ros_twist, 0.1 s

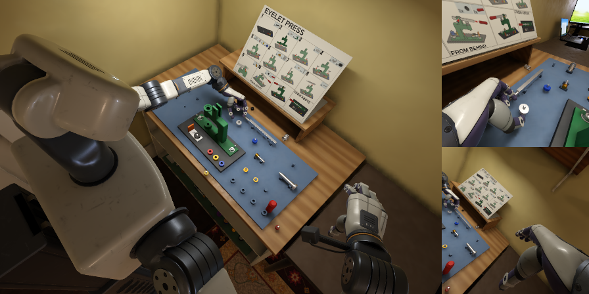R 419 -361 400, 32 12 -94, 88 32 35, 96, tips 15 -12 123, 21 106 124, 4 106 125, -13 107 122, -28 104 102. L 649 175 57, -33 -55 -76, -86 51 0, 23, tips 15 -20 124, 15 -73 125, 6 -43 74, -10 -40 66, -21 -39 60. Base. Camera 71 -276 961, 38 35 -86, 74 -67 5

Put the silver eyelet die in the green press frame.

right_twist: {linear: {x: 0.000, y: 0.000, z: 0.000}, angular: {x: 0.00, y: 0.00, z: 0.00}}
right_gripper: {position: 0.096}
right_thumb: {thumb_x: 0.000, thumb_y: 0.000, thumb_z: 0.000}
right_index: {index_x: 0.000, index_y: 0.000, index_z: 0.000}
right_middle: {middle_x: 0.000, middle_y: 0.000, middle_z: 0.000}
right_ring: {ring_x: 0.000, ring_y: 0.000, ring_z: 0.000}
right_little: {little_x: 0.000, little_y: 0.000, little_z: 0.000}
left_twist: {linear: {x: -0.022, y: -0.043, z: -0.061}, angular: {x: 0.00, y: 0.00, z: 0.00}}
left_gripper: {position: 0.023}
left_thumb: {thumb_x: 0.000, thumb_y: 0.000, thumb_z: 0.000}
left_index: {index_x: 0.000, index_y: 0.000, index_z: 0.000}
left_middle: {middle_x: 0.000, middle_y: 0.000, middle_z: 0.000}
left_ring: {ring_x: 0.000, ring_y: 0.000, ring_z: 0.000}
left_little: {little_x: 0.000, little_y: 0.000, little_z: 0.000}
cmd_vel: {linear: {x: 0.000, y: 0.000}, angular: {z: 0.00}}
